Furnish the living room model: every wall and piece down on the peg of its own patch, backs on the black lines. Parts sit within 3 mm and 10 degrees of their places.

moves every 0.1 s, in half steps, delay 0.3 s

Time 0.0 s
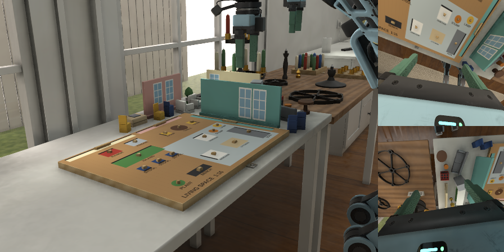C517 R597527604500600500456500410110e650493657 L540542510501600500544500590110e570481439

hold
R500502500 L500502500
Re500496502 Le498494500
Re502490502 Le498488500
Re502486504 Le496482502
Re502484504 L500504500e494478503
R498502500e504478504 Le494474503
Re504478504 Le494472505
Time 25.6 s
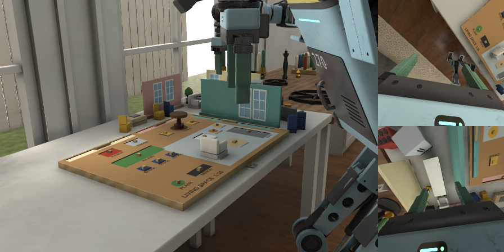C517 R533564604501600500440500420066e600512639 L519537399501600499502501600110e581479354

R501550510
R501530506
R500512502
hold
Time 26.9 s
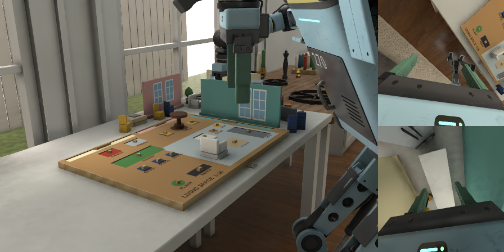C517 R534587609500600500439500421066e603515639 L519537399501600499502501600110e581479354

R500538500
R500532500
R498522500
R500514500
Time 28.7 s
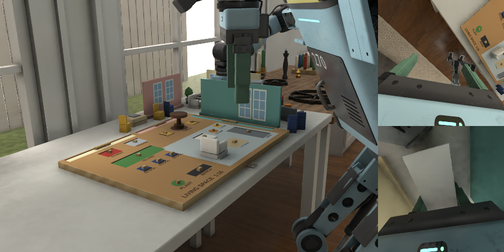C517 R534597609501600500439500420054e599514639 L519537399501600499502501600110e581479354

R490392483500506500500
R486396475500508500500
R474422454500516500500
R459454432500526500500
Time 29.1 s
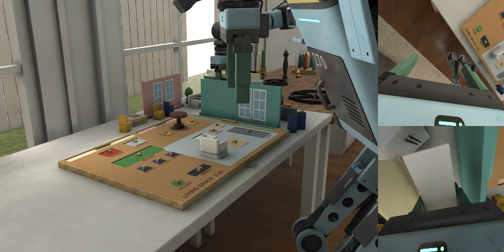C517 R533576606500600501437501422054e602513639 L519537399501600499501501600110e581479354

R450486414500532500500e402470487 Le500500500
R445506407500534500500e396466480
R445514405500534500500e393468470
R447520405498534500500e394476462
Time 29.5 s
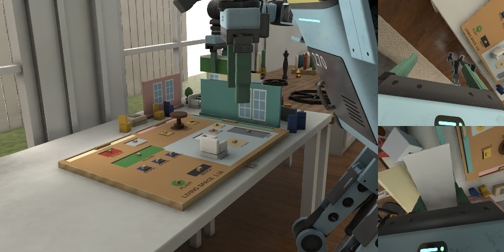C517 R527559597500600501428501431054e591510638 L519537399500600499502501600110e581479354

R447524405498534502500e395480454
R445526407498534502500
R445528407498534500500
R445528407498534500500
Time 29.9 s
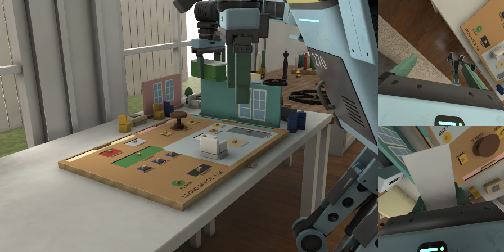C517 R516562577501600501413501451054e568503632 L519537399501600499502501600110e581479354

R447528407500534502500
R447528409500534502500e420500421
R445530407498534502500
R445528407498534502500
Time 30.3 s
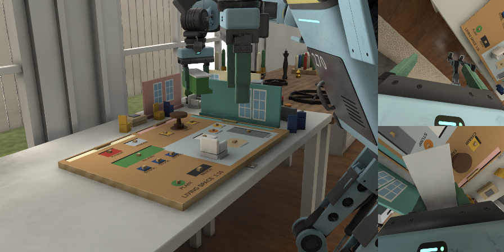C517 R504568556501600500403501475054e547502619 L519537399501600499502501600110e581479354

R447530409500534500500
R445528407500534500500
R445530407498534502500
R445530409498534502500
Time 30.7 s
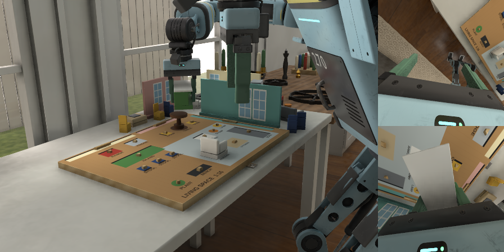C517 R493574536501600501400501500054e531503601 L519537399501600499502501600110e581479354

R445532409498534502500
R445534409500534502500
R447534411500534502500
R447532413500532502500
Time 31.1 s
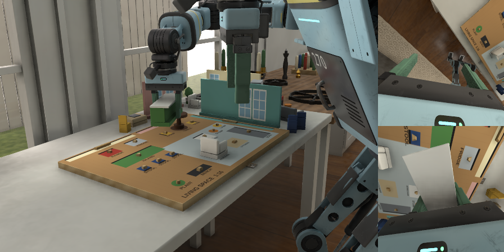C517 R481581516501600501403501525054e520508580 L519537399501600499502501600110e581479354

R453530426498528502500
R462526441498522502500
R472518462500516502500
R484510477500510500500
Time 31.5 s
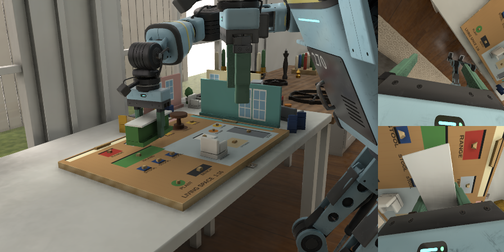C517 R470588497501600501412500548054e517516555 L519537399501600499502501600110e581479354

R491504493500504500500
hold
hold
hold
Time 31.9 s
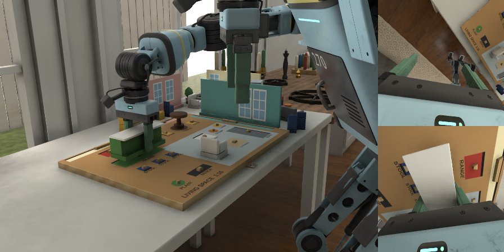C517 R465592487500600500419500559054e519521539 L519537399501600499502501600110e581479354

R500500500
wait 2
R502502502500500502500
R502506502
R500510502
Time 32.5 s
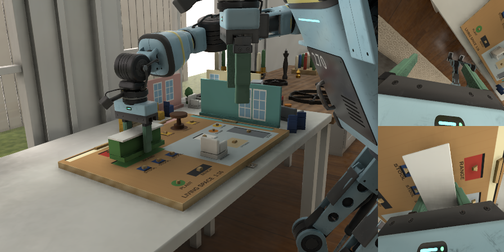C517 R464593487500600500419500559054e519521538 L519537399501600499502501600110e581479354

R500512500
R500512498
R500510500
R500506500
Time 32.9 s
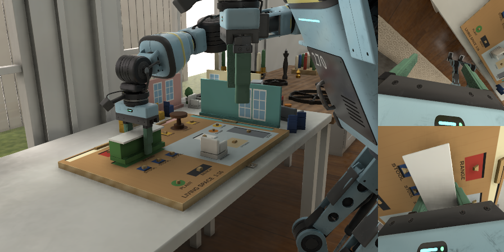C517 R464595487499600500419499559054e519522539 L519537399501600499502501600110e581479354

hold
hold
R500502500500500500514
hold
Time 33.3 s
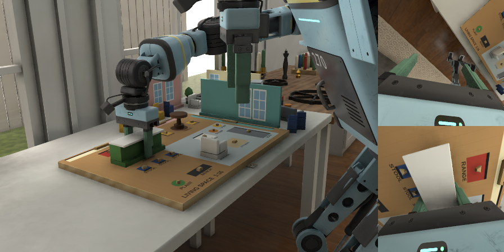C517 R464596487500600500419500559054e519523538 L519537399501600499502501600110e581479354

hold
hold
hold
hold
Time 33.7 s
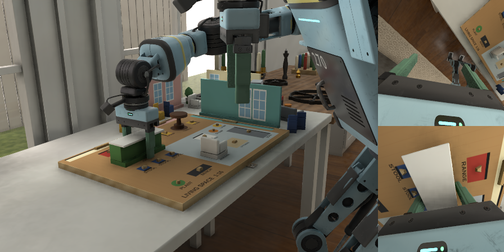C517 R464597487500600500419500559068e519523538 L519537399501600499502501600110e581479354

R500484500
R498464502
R498436502
R501416506
R499404514
R497410526e495442535
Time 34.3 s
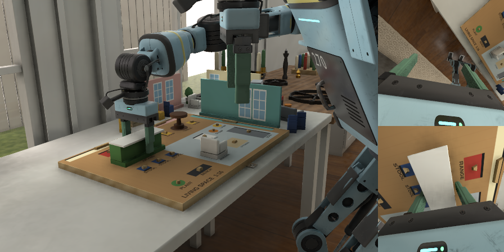C517 R464591487499600500419499559068e519521539 L519537399501600499502501600110e581479354

R492448559
R487488590500502500500
R484514604
R482518604500502498503
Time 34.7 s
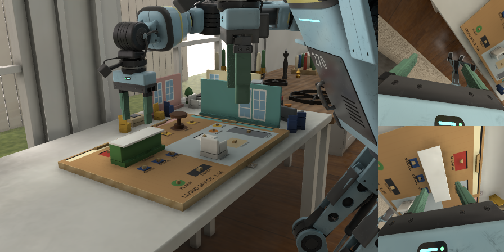C517 R464572491499600500419499559068e517510545 L519537399501600499502501600110e581479354

R484520604
R484520604502502500500
R484520604
R484520604500502500500
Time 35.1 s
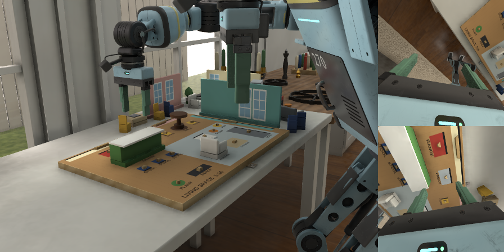C517 R460575513500600500420500560071e517509562 L519537399501600499502501600110e581479354

R484520604
R484520602500502500500
R484520602
R484522604500502500500
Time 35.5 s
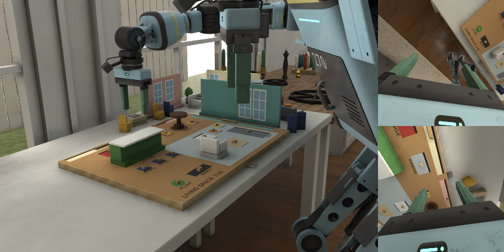C517 R457579536500600500421500561071e519511576 L519537399500600499502501600110e581479354

R484526602
R483532598502502500500
R486532582
R488526565500502500500
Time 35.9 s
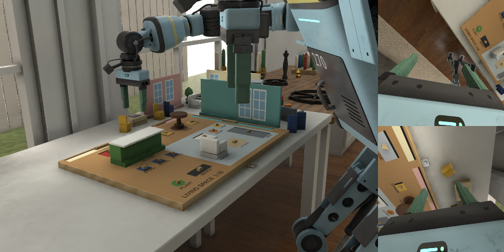C517 R453584558500600500422500562071e523514586 L519537399500600499502501600110e581479354

R492518545
R497512526
R499506510
hold
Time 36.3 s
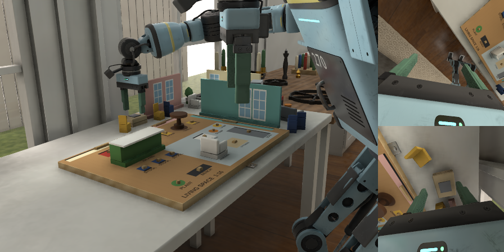C517 R450590575501600500422500563071e524518589 L519537399501600499502501600110e581479354

R500500500
hold
R500502500
R500508500
R500514498
R500524498
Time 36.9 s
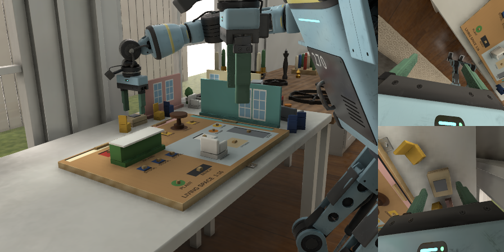C517 R450591577500600501422500563071e524519589 L519537399501600499502501600110e581479354

R500532498502500500500
R500532500
R498526500
R500518500
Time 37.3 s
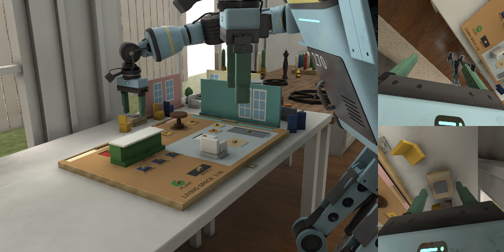C517 R450594577500600501422500563071e524521588 L519537399501600499502501600110e581479354

R500512500
hold
hold
hold
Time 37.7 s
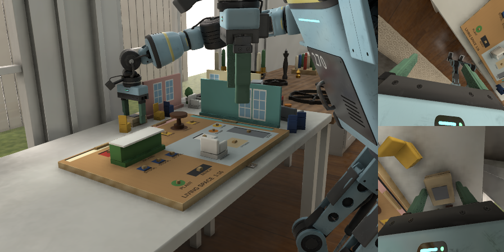C517 R450600577501600502422499563071e523524585 L519537399501600499502501600110e581479354

R500500500500500500478
hold
hold
hold
hold
